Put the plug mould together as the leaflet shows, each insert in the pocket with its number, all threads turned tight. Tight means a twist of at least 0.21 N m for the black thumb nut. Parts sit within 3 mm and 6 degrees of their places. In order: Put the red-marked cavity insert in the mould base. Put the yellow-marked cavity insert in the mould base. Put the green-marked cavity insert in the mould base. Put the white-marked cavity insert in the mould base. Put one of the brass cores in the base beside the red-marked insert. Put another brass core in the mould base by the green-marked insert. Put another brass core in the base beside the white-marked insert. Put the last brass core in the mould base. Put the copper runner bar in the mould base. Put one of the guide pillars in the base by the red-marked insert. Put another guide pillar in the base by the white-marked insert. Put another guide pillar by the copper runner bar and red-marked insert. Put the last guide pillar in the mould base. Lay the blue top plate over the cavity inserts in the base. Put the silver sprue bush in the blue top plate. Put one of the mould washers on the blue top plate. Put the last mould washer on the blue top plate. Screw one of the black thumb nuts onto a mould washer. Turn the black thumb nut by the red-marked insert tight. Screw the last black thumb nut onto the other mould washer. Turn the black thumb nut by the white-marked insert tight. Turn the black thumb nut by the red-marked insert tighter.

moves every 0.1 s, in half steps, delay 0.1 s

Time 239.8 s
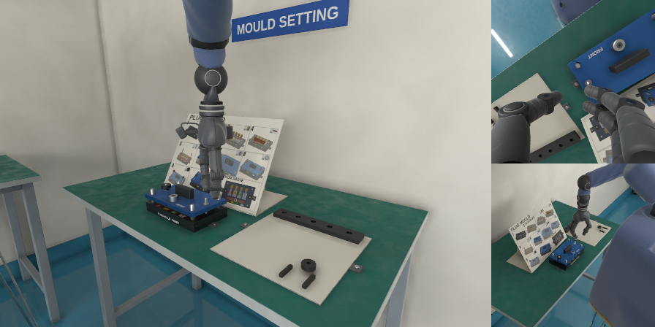C515 R482561419499600501471499596038t500469676i515529678m485529678e490432320

R576508427498448499500
R578508428499448497500
R579510427499448497500e485502444
R578510428499448497500e486498451
R576512427498446499500e488504459
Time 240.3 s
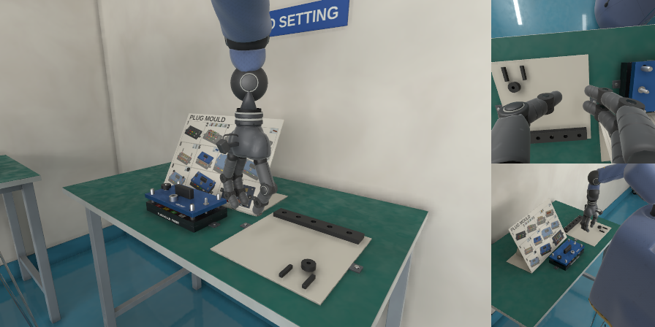C515 R504564399499600500430499571038t500469676i515529678m485529678e486433303

R575512429500448500500e488514459
R577514430501450498500e490518465
R570516433499454497500e491530466
R561514442499458497500e493534471
R541514458499470497500e497526485
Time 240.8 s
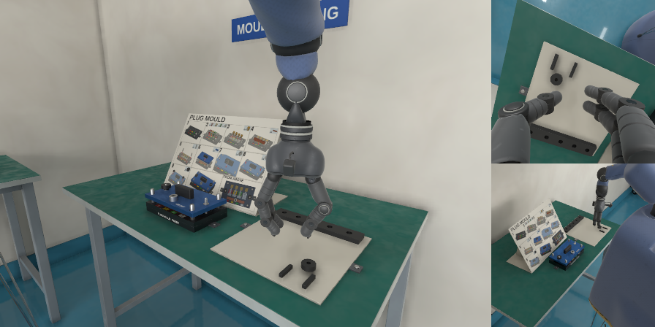C515 R525568380499600500405499531038t500469676i515529678m485529678e482437292

R527508476499480497500e500514496
R510502490
hold
hold
R497496501500500500500
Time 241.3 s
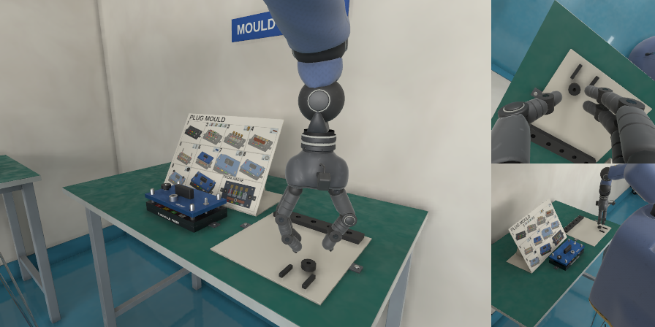C515 R532571374500600500401500515038t500469676i515529678m485529678e482440289

hold
hold
R496510503
R495524502
R495530502499500497500
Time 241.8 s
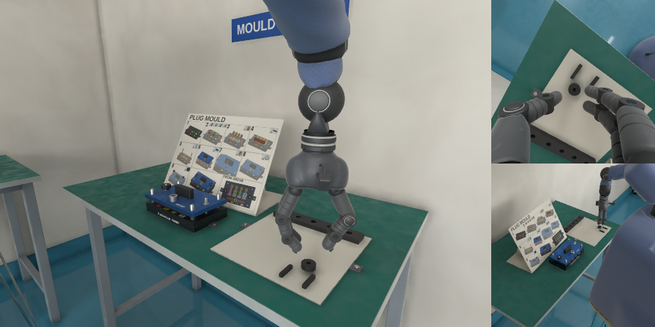C515 R532572374499600500401499515038t500469676i515529678m485529678e482440290

R496528503
R496524500
R496520500
R497514501
R497512501
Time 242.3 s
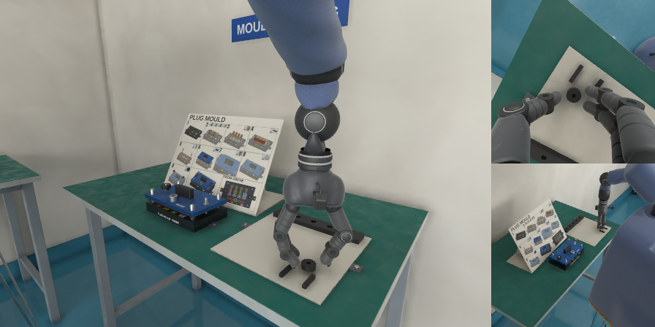C515 R531581374500600499401500515038t500469676i515529678m485529678e483445291

R497508501
R497504501
hold
hold
Rt500503500i500496500m500496500
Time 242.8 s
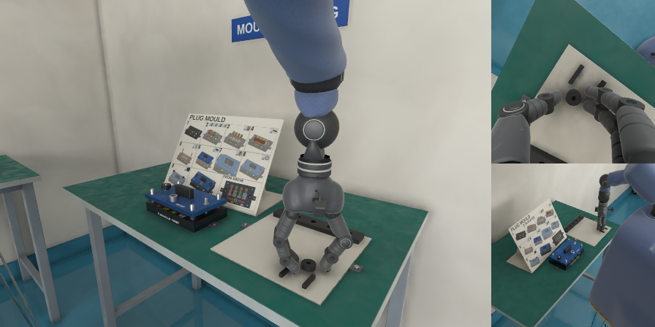C515 R531583374500600499401500515038t500469676i515529678m485529678e483445291

Rt500504500m500495500
Rt500504500i500495500
Rt500504500i500495500m500495500
Rt500504500i500496500m500495500
Rt500504500i500495500m500495500
Rt500504500i500495500m500495500
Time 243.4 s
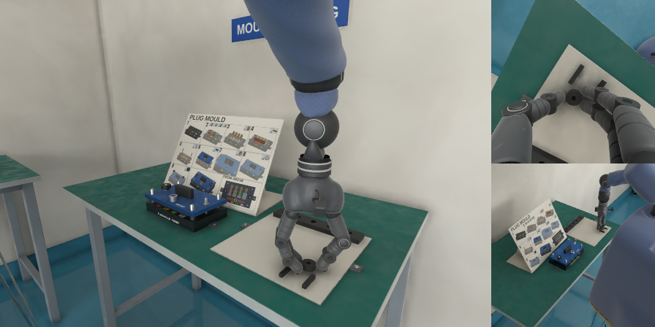C515 R531583374500600499401501515025t500475676i515523678m485522678e483445291

Rt500504500m500495500
Rt500499500i500495500m500500499
Rt500502499i500499499m500499499
Rt500505498i500497498m500496498
Rt500508498m500495499
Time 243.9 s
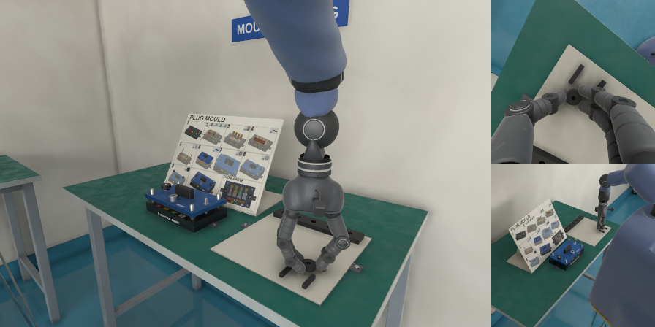C515 R531583374500600500401501515020t500476677i515518678m485519678e483445291

Rt500505498i500497499m500496499
Rt500504499
hold
Rt500504499i500496499
hold
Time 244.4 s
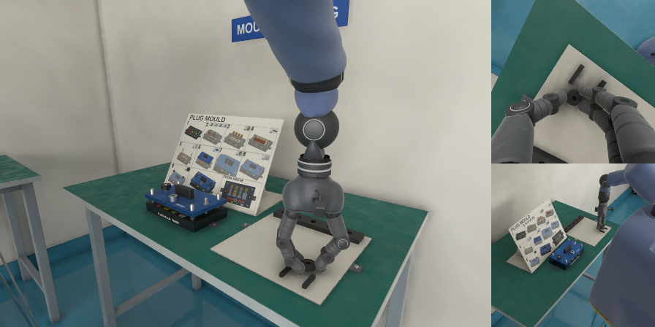C515 R531583374500600499401501515019t500478676i515519678m485519678e483445291

R497494501t500505498m500496499
R496484503500498500500
R493470505500492500500i500496499e499486502
R480462516500474500500m500495499e499484502
R468458530500454500500t500505499e500500500
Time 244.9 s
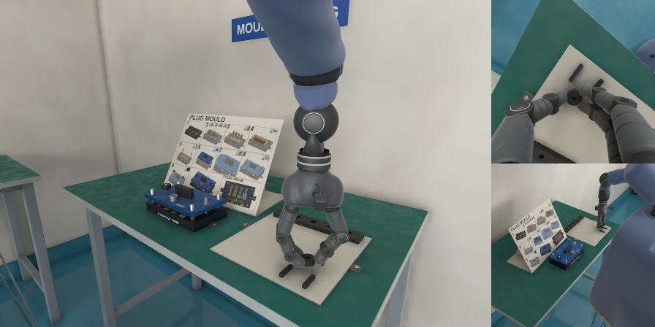C515 R530578376501600500400501506018t500478676i515519678m485519678e483443291

R458460539500438500500t500506498i500495498m500495498e503502504
R451466544499428502500m500494498e506490515
R452468547500424500500t500507498i500494498e507480524
R448470549500422500500i500495499e506474526
R446472548499422502500
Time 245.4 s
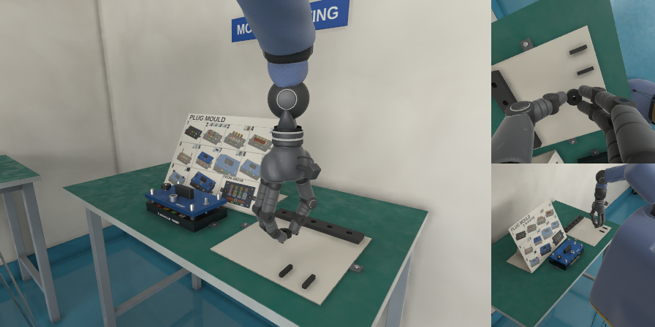C515 R519570386501600500413501450018t500478676i515518677m485518678e483440293

R449472548499422502500
R449474548502422501500
R449476548502422501500e507474533
R449478548499424502500
R448476549499424502500
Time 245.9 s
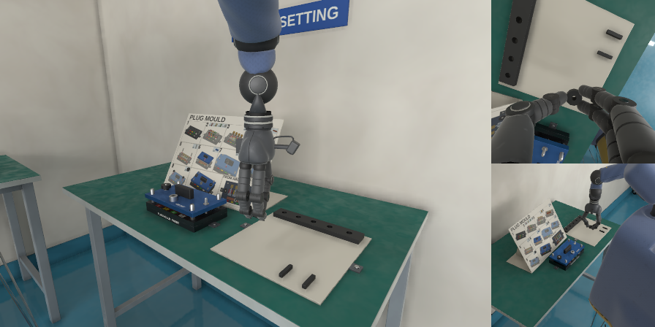C515 R506564398501600501469501405018t500478676i515519678m485518678e485433301

R446478550502422501500
R446480548502422501500
R449480548500422500500e506476547
R448480549499420502500e506472551
R448480549499422502500e506478549
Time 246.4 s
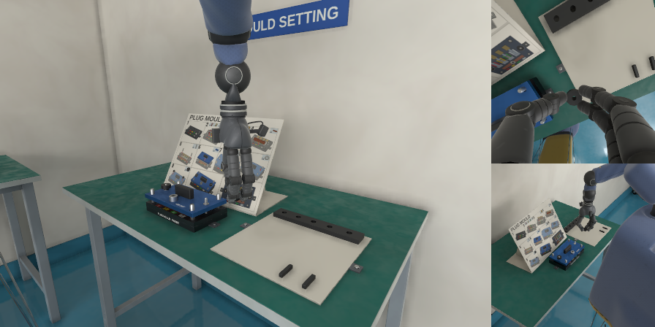C515 R491559412500600500547500412018t500478676i515519678m485518678e487424316

R447484547500424500500e504480548
R449484548502424501500e502478551
R449486548501422503500
R453488545500428500500
R457492538500438500500
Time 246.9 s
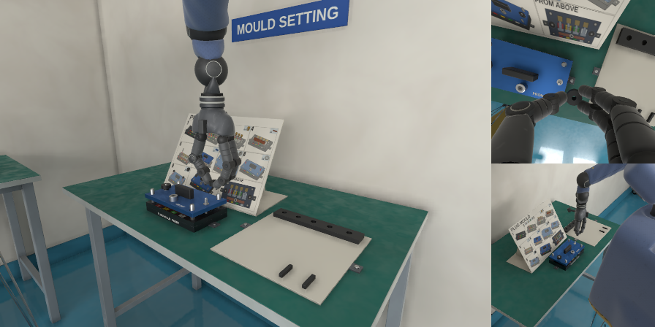C515 R479556424499600500591501459018t500478676i515519678m485518678e488419328

R467496528500456500500
R480500516500472500500
R489500508
R496498503501496503500
hold
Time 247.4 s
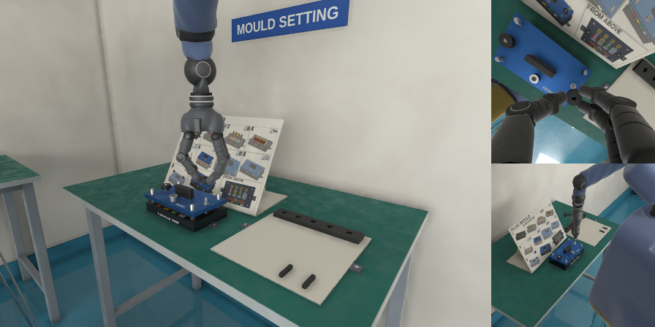C515 R473556429500600500599500488018t500478676i515519678m485518678e488417337

hold
R496510500501500498500
R494524499502500496500e504514502
R495530497502502496500
R498528499
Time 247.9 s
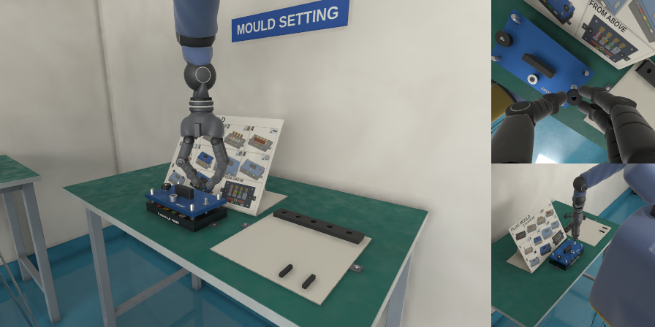C515 R473559429500600501599500488018t500478676i515519678m485518678e488418337

R497526501501500498500
R497524501
R496518500
R497512501
R497510501
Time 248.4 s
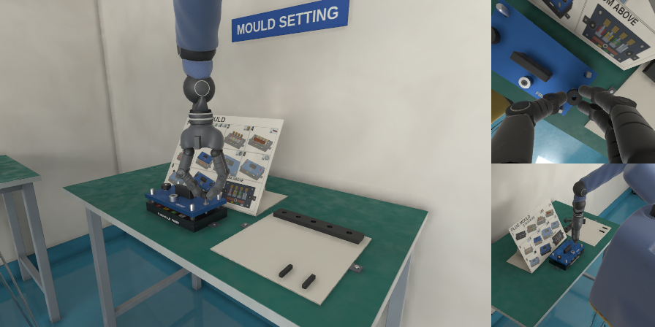C515 R473566429501600501599499488018t500478676i515519678m485518678e490423338

R497510501
R497508501
R497506501
hold
hold
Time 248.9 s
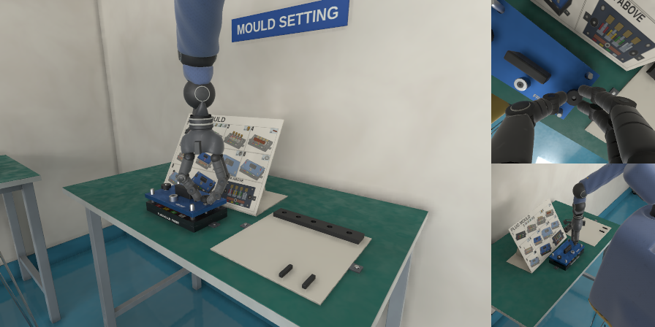C515 R473569429501600501599499488018t500478676i515518678m485518678e490425339

R497500501500540500500
R497500501500578500500e504518493
R499498502500592500500
R498498504500596500500
R499500502500598500500e504524497
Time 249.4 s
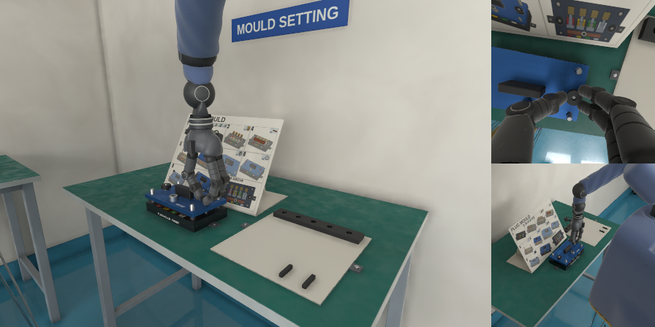C515 R473569429501600501573500431017t500478676i515518678m485518678e491429337

R499498502500598500500
R499498502500598500500
R499500502500598500500e503522495
R500498500498598499500
R500498500498598499500
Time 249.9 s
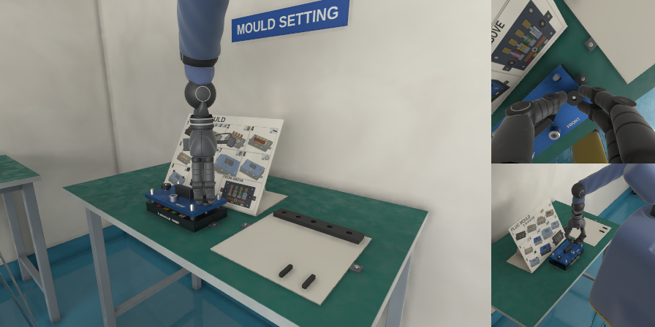C515 R474569429501600499489499401017t500478676i515518678m485518678e492434336

R500500500500598500500
R500500500500598500500e502522492
R500500500498598499500
R498498499498600499500
R498500499500600500500e501522489
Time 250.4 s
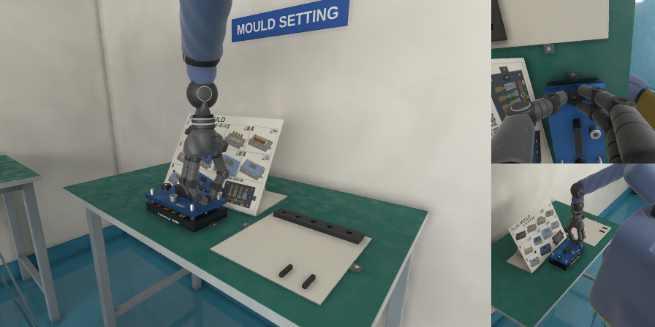C515 R474569429500600498419499441017t500478676i515518678m485518678e492438335

R499500497500600500500
R499498497498598499500
R499500497498598499500e501520489
R496500498500600500500
R497498496500600500500i500494498
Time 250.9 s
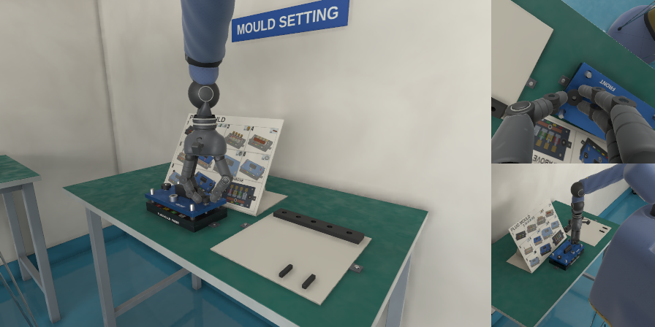C515 R474569429499600499404499529017t500479676i515519678m485519678e493443332

R497500496498598499500e500522487
R496500498498596499500
R496498498500596500500e499514490
R496500498500594500500
R495500497500594500500
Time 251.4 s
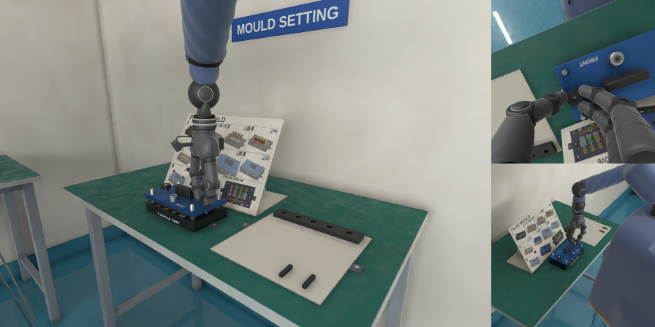C515 R474569428498600500464499593017t500479676i515519678m485519678e493448329

R496498498498596499500
R496500500498596499500
R496500500500594500500
R496500500500594500500
R496500500500596500500
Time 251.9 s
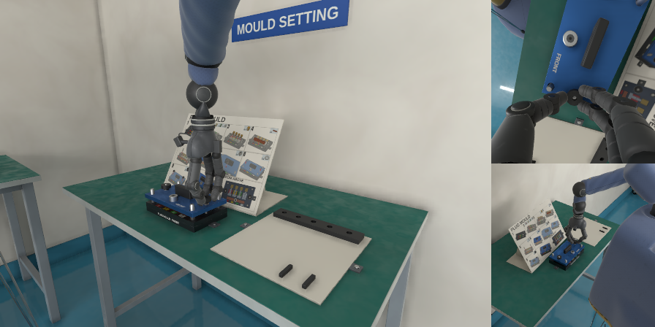C515 R473569428499600502550499587017t500479676i515519678m485519678e492454326

R496500500498574499500e501496503
R496500500498534499500
R497498501500510500500
hold
hold
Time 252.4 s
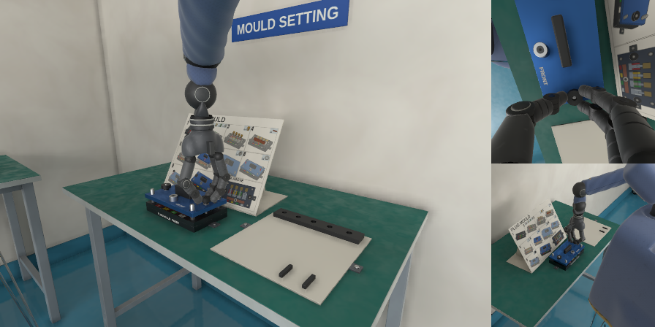C515 R473569428500600502582499558017t500479676i515519678m485519678e492454326

R497496501498492499500t500503499i500497499m500497499
R497492501496482498500t500499500i500499500m500500501e502468513
R499492502498460499500t500499500i500501500m500502500e500452516
R499492502499436497500t500498500i500503500m500503500e500468509
R497494501500424500500t500497500i500504500m500504500e499488502
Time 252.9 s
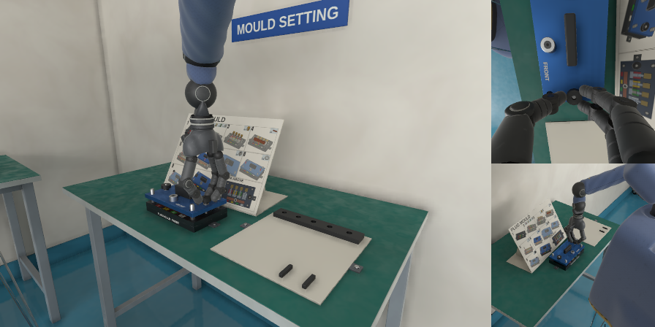C515 R473569428500600501568500574020t500477676i515520678m485520678e493449329

R498496499500414500500m500504500
R500498500500408500500t500498500e499488502
R500496500500406500500i500502500m500502500
R499496502500404500500m500502500e500484500
R499498502500406500500
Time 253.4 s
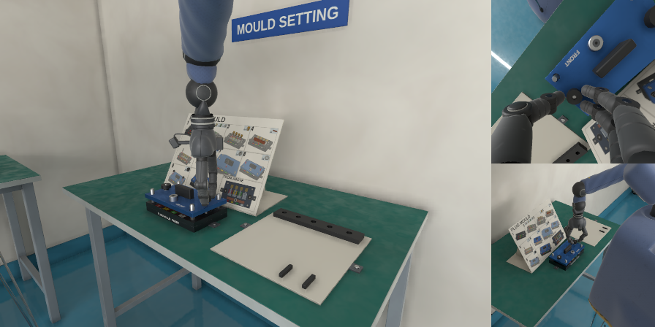C515 R474568428500600501492499600028t500474676i515524678m485524678e492445330

R499498502500404500500i500501500e500484504
R499498502500404500500
R499496502500404500500
R497498501500404500500e499484506
R496496503500406500500
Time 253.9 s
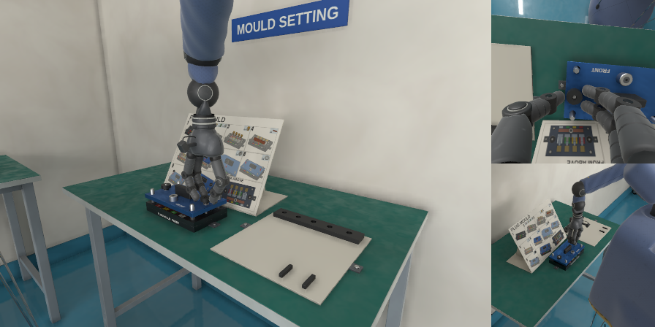C515 R474569428499600500417499556029t500474676i515525678m485526678e492441331

R498494504501408498500e500502500
R497498501500410500500
R497500501500410500500
R498496504500404500500e499484511
R496496503500400500500
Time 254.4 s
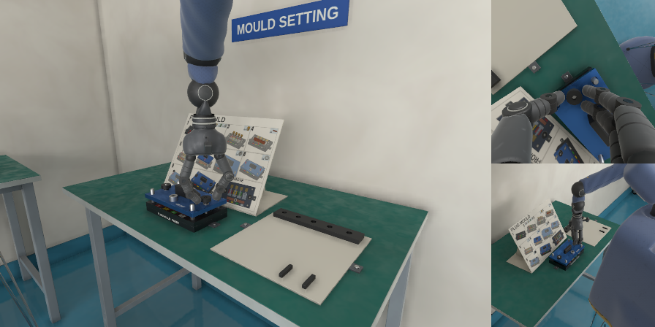C515 R474569429499600500404499473029t500474676i515525678m485526678e492438333

R496496503500402500500e498478508
R496498503500400500500
R496496503500402500500
R496498500500402500500e498484508
R497496501503400499500
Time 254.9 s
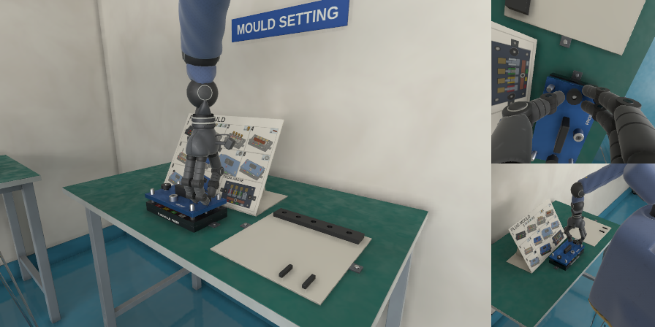C515 R474569429500600499464499407029t500474676i515525678m485526678e492433337

R496496503500402500500e498482508
R496498500500400500500
R495498502500400500500e496480512
R496498500500402500500
R497496501500400500500
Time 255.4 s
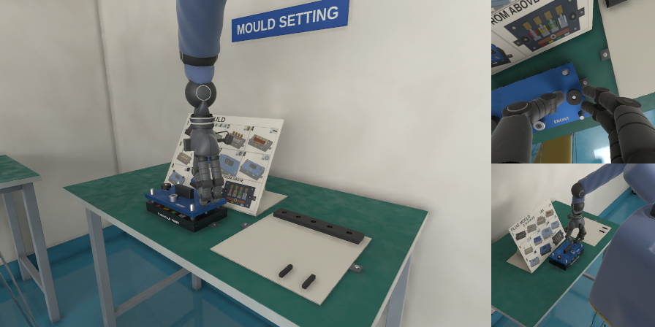C515 R473569429500600499554499416029t500474676i515525678m485526678e491427339

R498496499500400500500e496478503
R496496498500400500500
R496496498500402500500t500501500i500497500m500498500
R497498501500432500500t500505500i500494500m500494500
R497498501500474500500
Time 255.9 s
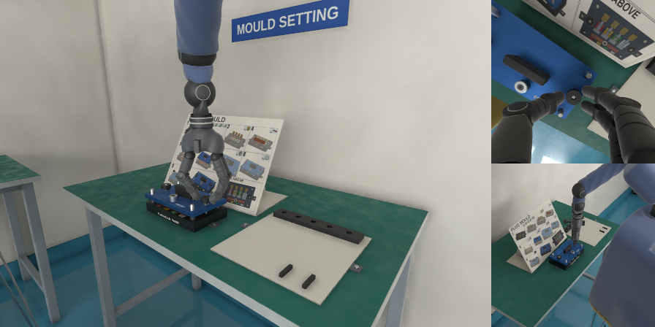C515 R473568429501600500599499489028t500474676i515524678m485525678e489421342

R496498500500498500500t500505500i500494499m500494499e500498500
R498496499500506500500t500499500i500494500m500494500
R497496501500532500500t500499500i500494500m500499500
R497498501500570500500t500503499i500499499m500499499
R497498501500590500500t500507498i500498498m500496498e506526489
